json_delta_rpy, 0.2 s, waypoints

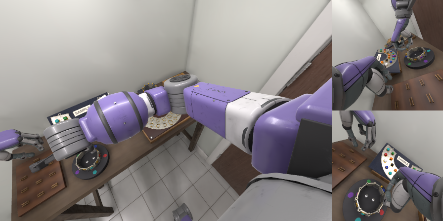R 455 77 53, -7 0 -100, 100 1 -7, 0, tips 17 38 106, 19 54 108, 6 44 74, -10 40 66. L 538 245 74, 7 -19 -98, -31 93 -20, 16, tips 15 -31 124, 24 -61 125, 6 -62 125, -10 -40 66. Base. Head -34 52. Camera 149 -42 507, 51 -34 -79, -56 -83 0

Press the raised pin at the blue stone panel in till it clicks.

{"right": {"thumb": {"thumb_x": 0.0, "thumb_y": 2.0, "thumb_z": 0.0}, "index": {"index_x": 0.2, "index_y": -2.4, "index_z": -0.7}, "middle": {"middle_x": 0.0, "middle_y": 0.1, "middle_z": -0.1}, "ring": {"ring_x": 0.0, "ring_y": 0.0, "ring_z": -0.5}}, "left": {"thumb": {"thumb_x": -0.1, "thumb_y": -0.1, "thumb_z": 0.0}, "index": {"index_x": 0.0, "index_y": -0.7, "index_z": 0.0}, "middle": {"middle_x": 0.0, "middle_y": 0.1, "middle_z": 0.0}, "ring": {"ring_x": 0.0, "ring_y": 0.0, "ring_z": 0.1}}}
